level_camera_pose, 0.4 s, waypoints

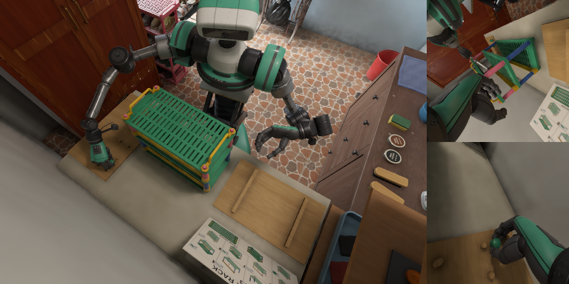R -506 977 390, 0 100 -1, 21 -1 -98, 17, tips 15 30 124, 24 61 125, 6 62 126, -10 40 61, -21 39 55. L 196 706 324, -67 22 -71, 65 -27 -71, 34, tips 15 -22 124, 21 -71 125, 4 -71 125, -13 -72 121, -27 -74 109. Base. Camera 1820, 1 89 46, 100 -1 0
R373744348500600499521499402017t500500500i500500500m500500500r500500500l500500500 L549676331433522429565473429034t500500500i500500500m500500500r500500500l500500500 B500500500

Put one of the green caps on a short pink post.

R373743348500600499521499402003t502518495i498491497m500491497r500501497l500501498 Lt500500499m500500499
